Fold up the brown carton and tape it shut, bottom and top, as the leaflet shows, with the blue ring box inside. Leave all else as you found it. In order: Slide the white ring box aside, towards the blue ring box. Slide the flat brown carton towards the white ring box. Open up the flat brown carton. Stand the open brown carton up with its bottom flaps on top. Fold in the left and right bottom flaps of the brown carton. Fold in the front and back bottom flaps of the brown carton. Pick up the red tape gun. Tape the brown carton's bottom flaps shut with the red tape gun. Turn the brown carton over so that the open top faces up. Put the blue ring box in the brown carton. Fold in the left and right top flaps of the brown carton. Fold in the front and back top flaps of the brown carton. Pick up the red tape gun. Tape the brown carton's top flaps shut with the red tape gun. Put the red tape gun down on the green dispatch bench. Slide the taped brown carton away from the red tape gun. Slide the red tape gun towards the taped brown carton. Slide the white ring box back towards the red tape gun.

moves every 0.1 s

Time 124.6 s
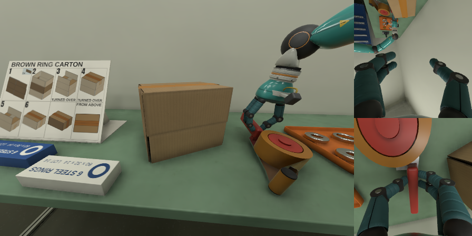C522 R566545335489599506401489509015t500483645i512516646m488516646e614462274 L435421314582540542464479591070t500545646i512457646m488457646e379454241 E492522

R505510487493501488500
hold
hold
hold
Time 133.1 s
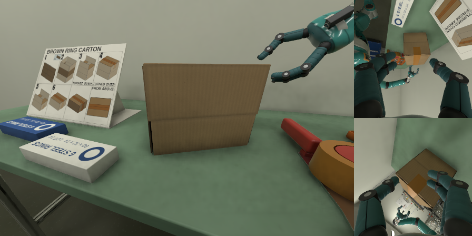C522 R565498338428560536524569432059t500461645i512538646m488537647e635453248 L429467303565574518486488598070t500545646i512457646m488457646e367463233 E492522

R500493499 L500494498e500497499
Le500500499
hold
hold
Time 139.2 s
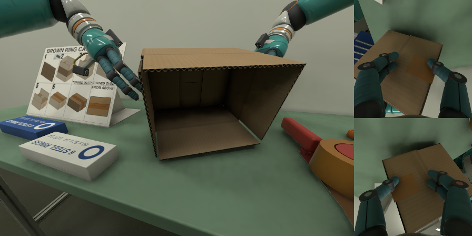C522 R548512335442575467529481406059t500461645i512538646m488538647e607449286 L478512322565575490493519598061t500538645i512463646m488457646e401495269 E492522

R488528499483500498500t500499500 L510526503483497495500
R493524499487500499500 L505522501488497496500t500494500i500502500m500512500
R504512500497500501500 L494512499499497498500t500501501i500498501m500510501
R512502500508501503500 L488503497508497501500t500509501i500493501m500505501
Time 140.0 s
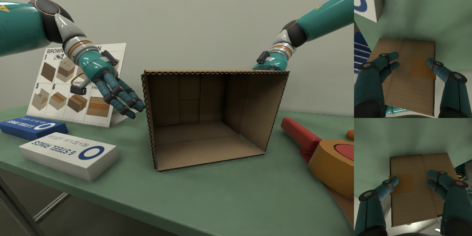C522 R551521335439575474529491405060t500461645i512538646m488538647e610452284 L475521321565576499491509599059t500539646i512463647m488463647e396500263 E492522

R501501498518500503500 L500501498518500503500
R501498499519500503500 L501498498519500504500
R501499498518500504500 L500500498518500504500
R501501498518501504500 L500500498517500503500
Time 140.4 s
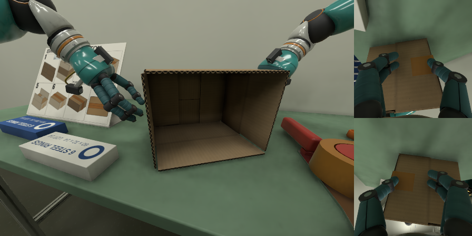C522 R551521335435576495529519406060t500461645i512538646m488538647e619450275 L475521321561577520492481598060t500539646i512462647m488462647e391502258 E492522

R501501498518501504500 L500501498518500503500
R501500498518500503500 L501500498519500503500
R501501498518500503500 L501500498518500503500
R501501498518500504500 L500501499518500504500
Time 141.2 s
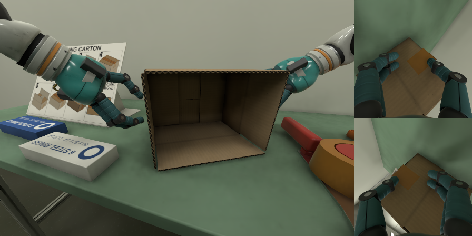C522 R551521334427560534524569432060t500461645i512538646m488538647e631453259 L474521320553560560496431573060t500539646i512462647m488462647e385509245 E492522

R501502499517500503500 L501501499517500503500
R500502499516500503500 L501502499516500503500
R500502499515500503500e507514491 L500502499515500503500
R500502499515500502500 L500501499515500503500
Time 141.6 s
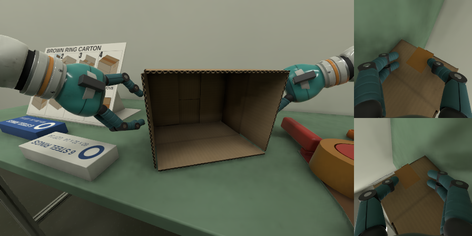C522 R551521334425546547520584450060t500461645i512538646m488538647e634458254 L475521320551546573500416554060t500539646i512462647m488462647e385516238 E492522

R496501499513500502500 L504501500512500502500
R491501497508500501500 L510500501508500501500
R488501497505500501500 L513501503505500501500
R486501498505500501500 L513501503504500501500
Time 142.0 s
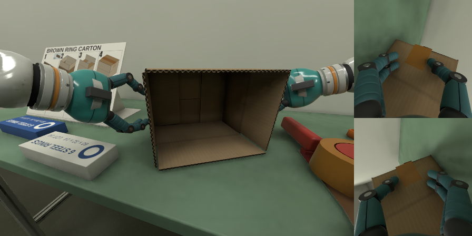C522 R548521334424537554518591463060t500461645i512538646m488538646e636466252 L478521321549537579503409541060t500540646i512462647m488462647e389522236 E492522

R488501497 L512501501503500500500
Lt500497500
Lt500496500
Rt500501500m500502502 Lt500495500
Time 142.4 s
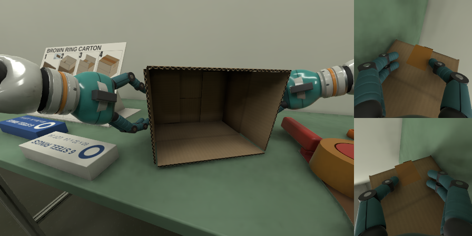C522 R548522333425537555519592465060t500460645i512538646m488537645e636468251 L478521322548534581501408538063t500542645i512462647m488462646e391525235 E492522

R489499498
R488497498498498503500m500503502 L510499499497503500500t500494500
R488493498495498502500m500503503 L509495499494503500500
R488490498493499502500 L509493500492503499500t500494500
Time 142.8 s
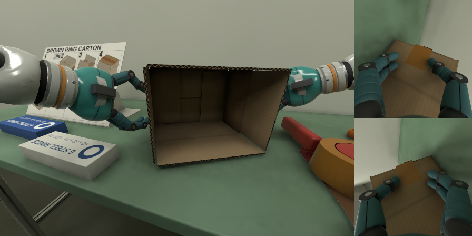C522 R548520334425540553520590461059t500463645i512538646m488540647e636464252 L478519322548538579501410543062t500540645i512462647m488460646e391523237 E492522

R488489498492499502500 L509491500491503498500t500494500
R489489498492499502500 L509492499491502498500
R489489499491499502500t500497501m500497501 L509492499491502498500m500504500
R489490499490499502500t500496501m500494501 L508493500490502497500t500497501m500506501
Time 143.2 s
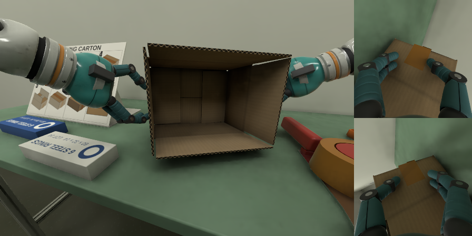C522 R548517334426547548522584450060t500464645i512538646m488545648e633454255 L479516322549547573500416554061t500538645i512462647m488458646e390518243 E492522

R488490499491499501500t500495501m500492500 L508494500490502497500m500507501
R488490498489499501500t500495500m500490500 L508494500489502497500m500508501e502486516
R488489498486499501500t500499500i500498500m500499500e491485510 L508492500486502496500t500498500m500508500e503483519
R488490498483499500500t500504499i500495499m500497499e490487512 L509492500483501496500m500508500e505483521
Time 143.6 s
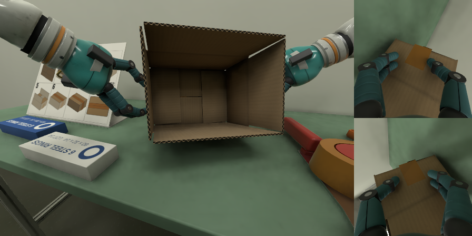C522 R548515334428555541524576439062t500463645i512538646m488546647e630446258 L478514322551556566498425566060t500538646i512462647m488459647e389512248 E492522

R489493498481499499500t500509498i500492499m500493499 L509494500482501495500
R489494499482499499500t500509499i500492499m500490500 L509494501483501495500t500498500m500509499
R489498498482500498500t500505500i500497500m500490500 L509496501483501495500m500510499
R490499498482500498500t500501501i500501501m500490501 L509496501483501494500t500499500m500511499
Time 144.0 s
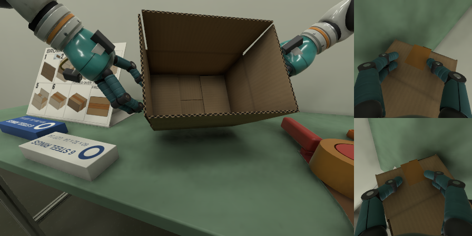C522 R547513334431568523527554420053t500469644i512531646m488549646e625442263 L478513322554570547495447585060t500538646i512462647m488459646e391506255 E492522

R490500499482500498500t500497501i500504501 L509498501483501494500
R490502499482500498500t500496501m500492501 L509500501483501494500t500499500m500512500
R490504499482500498500t500495501i500503500m500493501 L510501501483500494500
R490505499482500498500t500495501i500503500m500495501 L510503501483500494500m500512500
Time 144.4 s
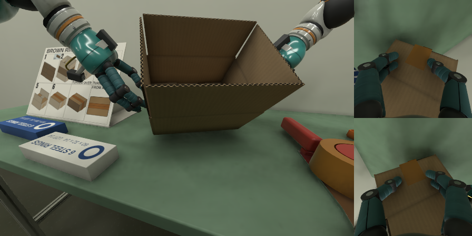C522 R547514334434575504529530409056t500467645i512534646m488546646e619440270 L478514322558577528492471595061t500539646i512462647m488460646e394503260 E492522

R490506499482500498500 L510504502483500494500
R490508499482500497500t500496501i500502500 L510506502483500494500m500512499
R490510499482500497500 L510507501484499494500
R490511499482500498500e474504524 L510509501484499495500t500498499m500513499
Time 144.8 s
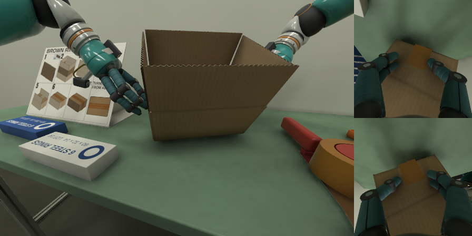C522 R548518335438577484530504405057t500465645i512536646m488544646e611441279 L478518322562578508492496600061t500540646i512462647m488461646e398502263 E492522

R489512499482500498500i500501500m500498500e474509524 L509510502483499495500
R489513499483500497500t500497500e474513524 L509512502483499494500m500512500
R490516498482500497500e473516523 L510514502483499495500t500498500
R490518499482500497500m500500501 L510516502483498495500
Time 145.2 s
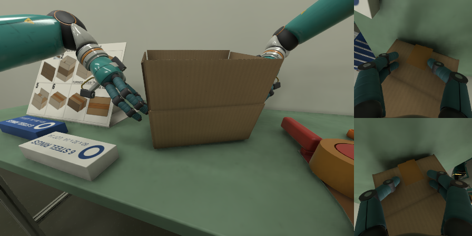C522 R548524335442574465529478407059t500463645i512537646m488542645e600446289 L478524322566574488493522597060t500539645i512462647m488462646e403503267 E492522

R490521499482500497500 L509519503483498495500m500512500
R496517500486500498500 L502516501487498496500
R510509502493500500500 L488512496
R519502503t500499501 L481505495498498500500
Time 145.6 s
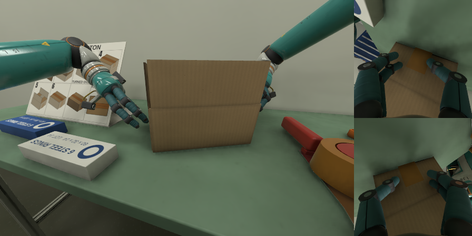C522 R550530335443568453529463412060t500462645i512537646m488543646e592457296 L475530322570568478493537593053t500538645i512462647m488472646e406505267 E492522

R516499502t500499500i500501500m500495500 L486499497t500501500m500496500
Rt500499500 Lm500491500
Rt500499500 Lm500490500
hold
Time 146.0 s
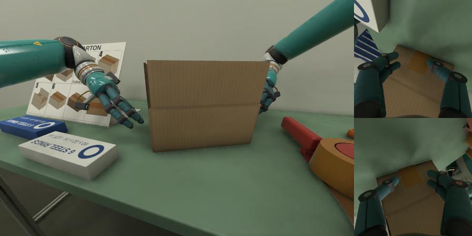C522 R553530336443568453528463412059t500461645i512537646m488538646e593458296 L473530321570568478492538592058t500538645i512462647m488464646e404505266 E492522

R501493499503497500500t500492500i500508500m500507500 L499487499502500503500t500507500i500494500m500491500
R501477498509491501500t500484500i500517500m500516500 L497463498506500509500t500515500i500486500m500484500
R501464498515486502500t500477500i500524500m500523500e513473488 L497444498509500513500t500517500i500483500m500483500
R502461497517484502500t500474500i500522500m500524500 L497438498510499514500t500512500
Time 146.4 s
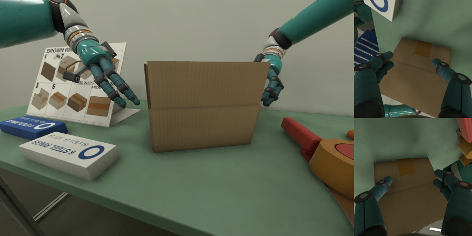C522 R553520335449574457542478412096t500442646i512556647m488556647e596451293 L471513321559579486487527596087t500553645i512448647m488448647e401497268 E492522

R502462497516485502500t500477500i500517501m500517501 L497439498509499515500
R501463497515485502500t500487500i500513500m500513500 L496441497509499515500e498448513
R501462498516484502500t500494499i500509499m500507499 L493444498509500514500e495440507
R501461497516484502500t500499499m500504499 L485452500508502513500e494442501
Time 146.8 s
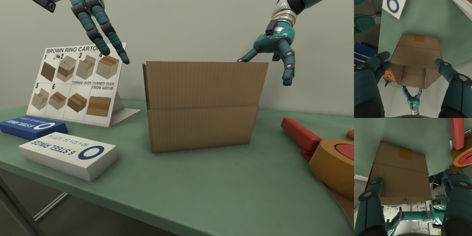C522 R554503334455582465563501422126t500425646i512573647m488573647e601440286 L468488320540592499482509598094t500556645i512445647m488445646e399473273 E492522

R500462497516485502500i500502500 L472465502507505511500e490450493
R499465499515485502500 L457483505504508510500e485464487
R497467501516484502500 L447493507502511509500e483472484
R496473502516484502500 L443499508501512508500e484476483
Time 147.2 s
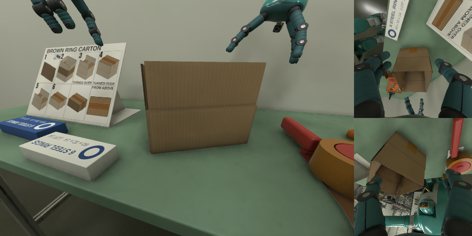C522 R553488335460588476579520442126t500425645i512574647m488574646e605432280 L448481322526597499495502600094t500556645i512445647m488445646e393456268 E492522

R496478502516485502500t500500501 L442498508502512508500e486480484
R496483503516485502500 L442498508502512508500e489482485
R495489504515484502500 L441501508501512509500e492487488
R493488505516484502500 L441499508502512509500e494485490
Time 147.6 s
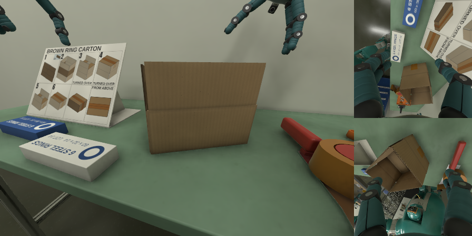C522 R551481337461591488589534469126t500425646i512574647m488574646e607429277 L422481326514599498513500599094t500556645i512445647m488445646e388448262 E492522

R493491506516485502500 L442502508502512509500e495491493
R493491506516485503500 L444502507502512509500e496496495
R493491506516485503500 L452509506502510508500
R492491506516485502500 L466523505502507505500
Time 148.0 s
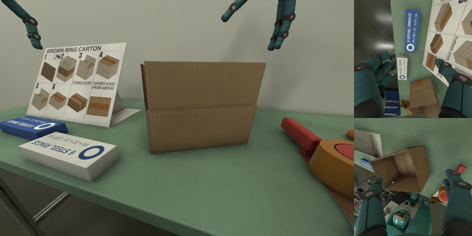C522 R548477340459591501591541500126t500425646i512574647m488574646e609429274 L399484329502600499529500596094t500556645i512445647m488445646e386446259 E492522

R492492506516485502500 L479540503501504503500
R492492507516485502500 L491551502
R494494506513488502500 L498546500
R497497503507494501500 L501524499
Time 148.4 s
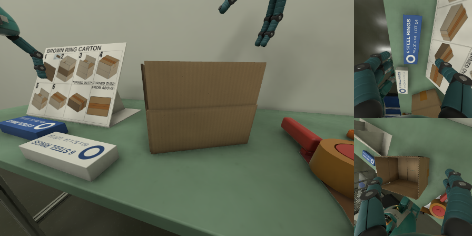C522 R545474342455589511588541525126t500425646i512574647m488574646e611429273 L395502329500600499531500595094t500556645i512445647m488445646e382454256 E492522

L501505500
hold
hold
L499522499
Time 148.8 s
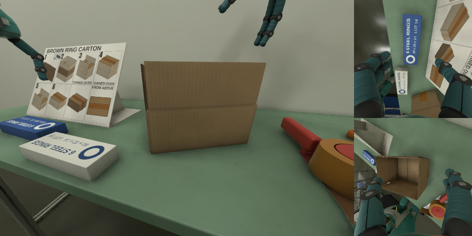C522 R545474343455588512587541527126t500425646i512574647m488574646e611430273 L395504329500600500531500595094t500556645i512445647m488445646e382455256 E492522

L497543498
R500500500 L496551498500500501500
L497548498
L498542499
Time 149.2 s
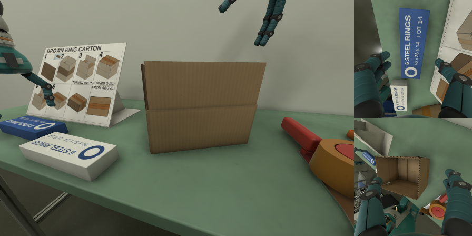C522 R545474343455588512587541527126t500425646i512574647m488574646e611429273 L394526328499600500531501595094t500556645i512445647m488445646e380463255 E492522

L499535499
L500531499
L500527500
L499516500
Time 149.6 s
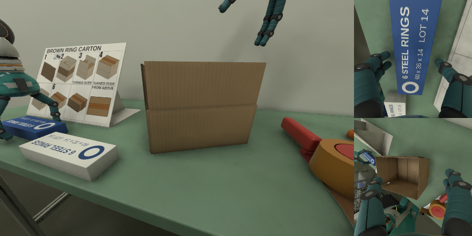C522 R545474343455588512587541527126t500425646i512574647m488574646e611429273 L394538328500600500531500595094t500556645i512445647m488445646e380469256 E492522

L499506500
L500500500
hold
Lt500494500i500504500m500505500
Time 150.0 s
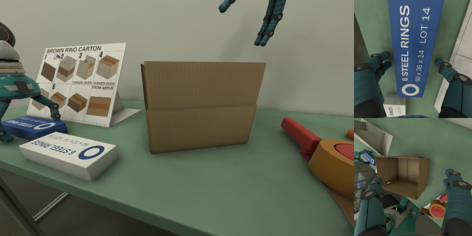C522 R545474343455588512587541527126t500425646i512574647m488574646e611429273 L394539328500600500531500595094t500556645i512445647m488445646e380470255 E492522

Lt500486500i500512500m500513500
Li500512500m500513500
Lt500492500i500512500m500513500
Lt500497500i500512500m500512500
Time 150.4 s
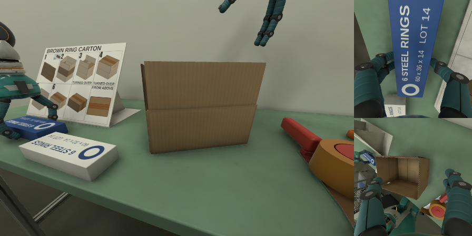C522 R545474343455588512587541527126t500425646i512574647m488574646e611429273 L394539328500600500531500595068t500543645i512458647m488459646e380470255 E492522

Lt500498500i500512500m500506500
Lt500495500i500501500m500499500
Lt500490500i500498500
Lt500493499i500507499m500507499
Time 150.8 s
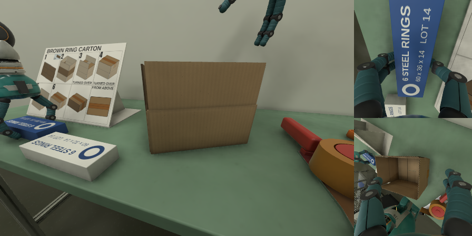C522 R545474343455588512587541527126t500425646i512574647m488574646e611429273 L394539328500600500531500595061t500538646i512460647m488459646e380470255 E492522

Lt500482496i500519497m500519497
Lt500471491i500530493m500530494
Lt500468490i500531492m500530493
Lt500465488i500532491m500532492
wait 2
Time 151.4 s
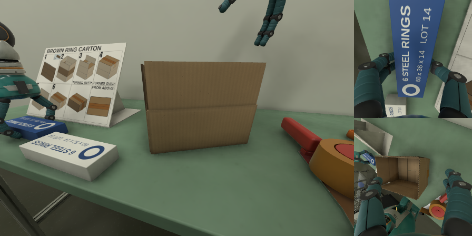C522 R545474343455588512587541527126t500425646i512574647m488574646e611429273 L394539328499600500531500595057t500537645i512463646m488462646e380470255 E492522

L500483501
L501467501
L501455502
L504452500
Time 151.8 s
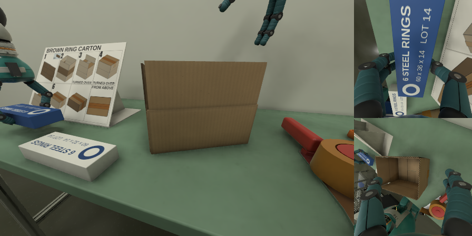C522 R545474343455588512587541527126t500425646i512574647m488574646e611429273 L394526328499600500531500595057t500537645i512463647m488463646e379466255 E492522

L509455500
L517460500500498500500e505482504
L528466500499496500500e508483507
L537466501500495500500e510485509
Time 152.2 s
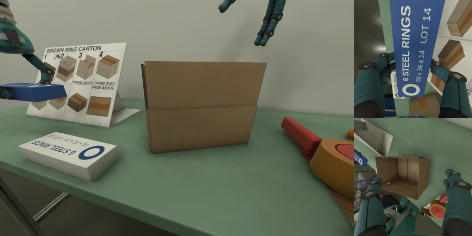C522 R545474343455589512587541527126t500425646i512574647m488574646e611429273 L403510328500600500527500596057t500537645i512463647m488463646e381458256 E492522

L543468500500495500500e512488511
L543467500500495500500e515487513
L544468499500495500500e517487515
L544469500500495500500e519486515
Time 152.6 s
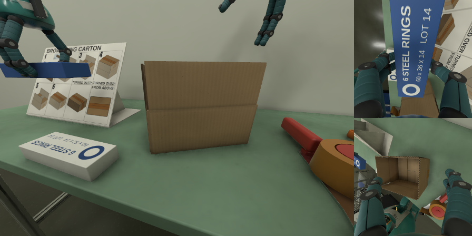C522 R545474343455589512587541527126t500425646i512574647m488574646e611429273 L422498328500600500520500598057t500537645i512463647m488463646e387453262 E492522

L543470500499495500500e522485516
L544468500500495500500
L545472500500495500500
L546476500500494500500
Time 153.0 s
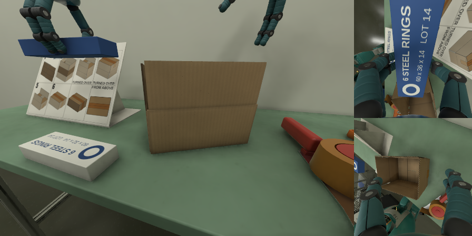C522 R545474343455588512587541527126t500425646i512574647m488574646e611429273 L441486329499600500512500599057t500537645i512463647m488463646e398447269 E492522

L547481499500494500500
L548486499500494500500
L550491500500494500500
L551494500500494500500
